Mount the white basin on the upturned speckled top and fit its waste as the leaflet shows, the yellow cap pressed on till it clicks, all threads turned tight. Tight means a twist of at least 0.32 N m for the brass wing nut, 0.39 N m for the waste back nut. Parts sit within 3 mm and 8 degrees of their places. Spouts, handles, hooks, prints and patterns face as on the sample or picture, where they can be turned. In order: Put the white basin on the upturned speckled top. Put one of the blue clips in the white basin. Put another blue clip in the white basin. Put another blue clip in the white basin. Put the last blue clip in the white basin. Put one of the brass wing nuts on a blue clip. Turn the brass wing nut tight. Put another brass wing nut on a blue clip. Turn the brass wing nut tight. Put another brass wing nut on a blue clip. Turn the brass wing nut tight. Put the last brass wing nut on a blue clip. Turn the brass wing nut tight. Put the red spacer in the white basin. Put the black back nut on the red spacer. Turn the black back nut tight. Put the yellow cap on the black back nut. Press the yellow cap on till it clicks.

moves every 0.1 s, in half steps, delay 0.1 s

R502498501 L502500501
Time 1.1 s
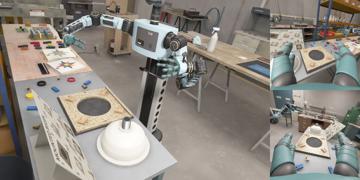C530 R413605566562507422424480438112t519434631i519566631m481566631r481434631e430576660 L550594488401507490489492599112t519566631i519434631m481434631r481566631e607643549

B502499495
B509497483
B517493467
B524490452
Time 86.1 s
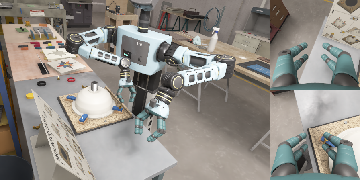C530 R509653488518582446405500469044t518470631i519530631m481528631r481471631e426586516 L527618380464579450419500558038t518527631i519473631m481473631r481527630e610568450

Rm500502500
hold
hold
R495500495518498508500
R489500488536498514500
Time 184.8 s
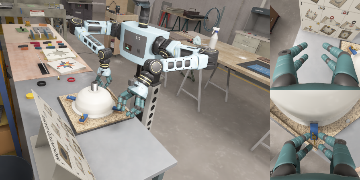C530 R468655530501600500402501519018t518482631i519516630m481518631r481484630e413577579 L507618413458579455427500569038t518527631i519473631m481473631r481527630e600568471

R385474551502484501500
R376488555502482501500i500501501
R372498556502482501500
R372504558500480502500e495502621
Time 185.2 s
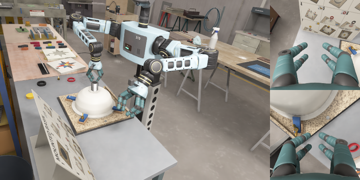C530 R450650537500600500401500510020t518482631i519518630m481518631r481483631e408574597 L507618413458579455427500569038t518527631i519473631m481473631r481527630e600568471

R372506558500480502500
R372508558500480502500
R372512558502480501500
R371514560502478501500
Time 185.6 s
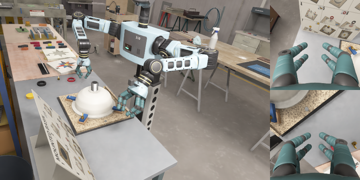C530 R429650546500600500400500499021t518482631i519518631m481518631r481483631e408575617 L507618413458579455427500569038t518527631i519473631m481473631r481527630e600569471

R373516560502478501500
R373516562500476500500
R375518561500476500500
R375520561500474502500
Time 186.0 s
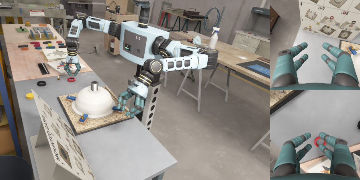C530 R409652555500600500401500487021t518482631i519518631m481518631r481483631e410578629 L507618413458579455427500569038t518527631i519473631m481473631r481527630e600569471

R381524560500474502500e509506520
R392528553500474502500e504502509
R408530545500474502500
R432530535500478502500
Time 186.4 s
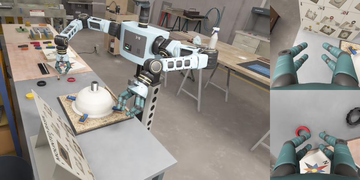C530 R389656565501600500404501473021t518482631i519518631m481518631r481483631e412579634 L507617413458579455427500569038t518527631i519473631m481473631r481527630e600568471

R453528526500482502500
R475518514
hold
R497502503
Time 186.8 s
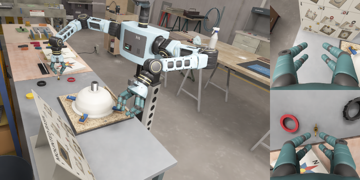C530 R380661570501600500407501463021t518482631i519518631m481518631r481483631e412580634 L507618413458579455427500569038t518527631i519473631m481473631r481527630e600568471

hold
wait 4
R504498499
hold
hold
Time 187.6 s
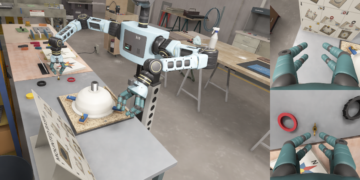C530 R379661570500600500407500462021t518482631i519518631m481518631r481483631e412580634 L507617413458579455427500569038t518527631i519473631m481473631r481527630e600568471

hold
hold
R506508492498502500500
R510516483498506500500
R513522476498510500500
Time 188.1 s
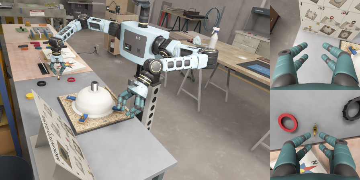C530 R379661569500600500407500463021t518482631i519518631m481518631r481483631e412580633 L507617413458579455427500569038t518527631i519473631m481473631r481527630e600568471

R512526474498510500500
R510528481
R506530490
R503526497500502500500
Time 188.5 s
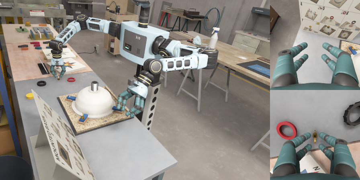C530 R381666565500600499406500467021t518482631i519518631m481518631r481483631e411581630 L507618413458579455427500569038t518527631i519473631m481473631r481527630e600568471

R502520501
hold
hold
hold
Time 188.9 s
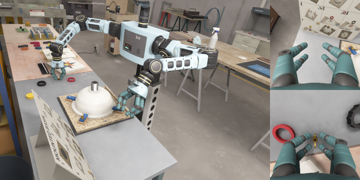C530 R381669565500600500405500468021t518482631i519518631m481518631r481483631e410582628 L507617413458579455427500569038t518527631i519473631m481473631r481527630e600568471

hold
R500502502t500505500i500494500m500495500r500505500
hold
R500502500m500495500
Rt501505500i500494500m500495500r500505500
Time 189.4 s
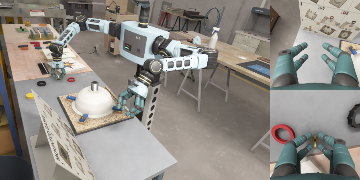C530 R381670565500600500405500468012t518486631i519514631m481514631r481486631e410582628 L507617413458579455427500569038t518527631i519473631m481473631r481527630e600568471

Rt501505500i500494500m500495500r500505500
Ri500494500m500495500r500505500
Rt500505500i500494500m500495500r500505500
R502496501t500501500i500499500m500495500r500505500
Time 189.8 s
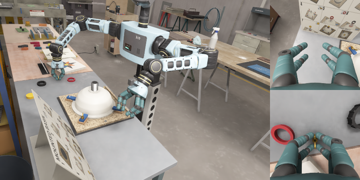C530 R381670564500600499405500468002t519490631i519509632m481510631r481491631e410582628 L507617413458579455427500569038t518527631i519473631m481473631r481527630e600568471

R504480499500498500500t500502499i500496498m500497499r500503499
R508462492500496500500t500505497i500491495m500492496r500507496
R521446468500488500500t500508496i500486493m500488493r500512493
R535440442502482501500t500508496i500486493m500487493r500513493e490478467 Le498500499
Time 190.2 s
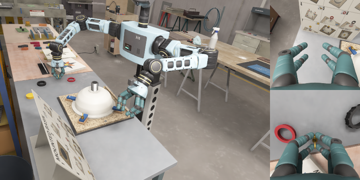C530 R382667564500600499406500467000t519491631i519507631m481508631r481492631e410581628 L507617413458579455427500569038t518527631i519473631m481473631r481527630e600568471

R550442418502474501500i500487494m500488494e486474444
R558446401502470501500
R565454394500470500500
R566458389500468500500
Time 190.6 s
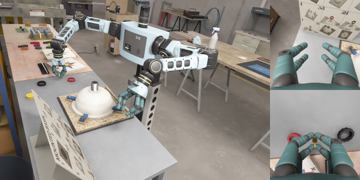C530 R389657550499600501412499453000t519492630i519507631m481508631r481492631e408578622 L507618413458579455427500569038t518527631i519473631m481473631r481527630e600569471

R567464389500468498500
R569468388500468498500
R569474388500468498500
R569476388498468499500e513490394
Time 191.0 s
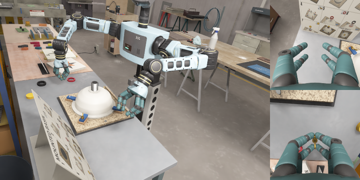C530 R400652531499600501421500438000t519492630i519507631m481508631r481493631e407575606 L507617413458579455427500569038t518527631i519473631m481473631r481527630e600569471

R569482388498466499500
R568488391498466499500
R560500401498466500500
R551508415498470500500
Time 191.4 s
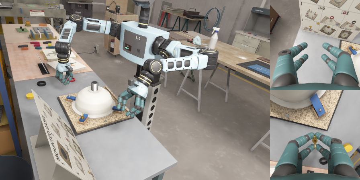C530 R411649513500600501434501424000t519492630i519507631m481508631r481493630e410574589 L507618413458579455427500569038t518527631i519473631m481473631r481527630e600569471

R538514437498476500500
R527518458498482500500
R515514478498488500500
hold
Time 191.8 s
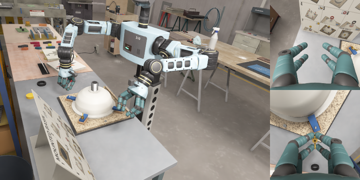C530 R417651502500600501445501416000t519492630i519507631m481508631r481493630e414576577 L507618413458579455427500569038t518527631i519473631m481473631r481527630e600569471

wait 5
R499498504
hold
hold
hold
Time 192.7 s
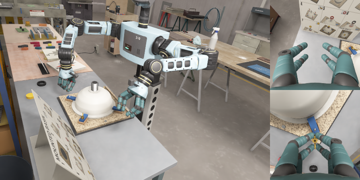C530 R418652501500600500447500415000t519492630i519507631m481508631r481493630e415577575 L507618413458579455427500569038t518527631i519473631m481473631r481527630e600569471

R508506498
R517512494
R522518490
R524520488
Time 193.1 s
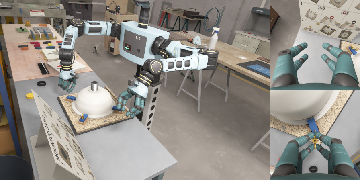C530 R419653500500600500447500415000t519492630i519507631m481508631r481493630e415578575 L507618413458579455427500569038t518527631i519473631m481473631r481527630e600569471

R517520494499500502500
R510520498
R502516501
R500514502
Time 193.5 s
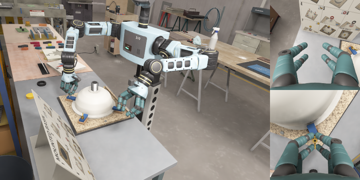C530 R422657499499600500447499415000t519492630i519507631m481508631r481493630e416579572 L507618413458579455427500569038t518527631i519473631m481473631r481527630e600569471

R500512502
R501512504
R501510504
R501508504
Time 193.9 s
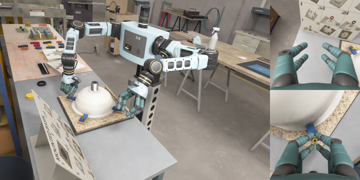C530 R422659498499600500447499415000t519492630i519507631m481508631r481493630e417580572 L507618413458579455427500569038t518527631i519473631m481473631r481527630e600569471

hold
hold
hold
R501500504500546498500
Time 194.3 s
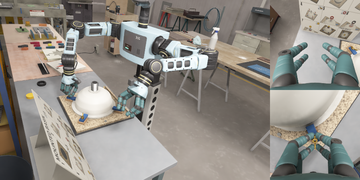C530 R422660498499600500447499415000t519492630i519507631m481508631r481493630e417581572 L507618413458579455427500569038t518527631i519473631m481473631r481527630e600569471

R500500502500590498500e504496491
R500500502500626498500
R500500502498638500500
R501500504498642500500
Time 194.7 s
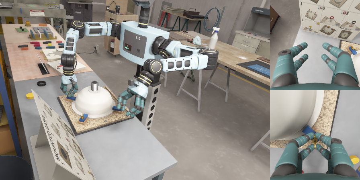C530 R422660498499600500414499450000t519492630i519507631m481508631r481493630e417580571 L507618413458579455427500569038t518527631i519473631m481473631r481527630e600569471

R501500504498636500500
R501500504500598500500
R500500502500554500500
R500500502500522500500
